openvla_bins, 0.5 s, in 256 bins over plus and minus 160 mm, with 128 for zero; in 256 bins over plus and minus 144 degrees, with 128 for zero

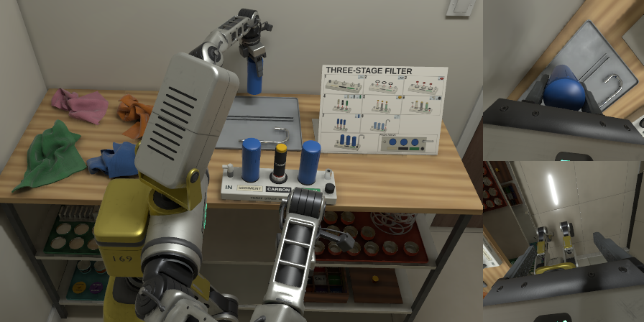R 111 231 954, -1 72 69, -1 69 -72, 110. L 52 -338 1686, 14 66 74, 47 61 -63, 56. Base. Camera 1938, 1 -72 -69

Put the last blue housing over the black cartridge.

128 128 128 128 128 128 255 180 133 64 128 118 119 102 128 128 128
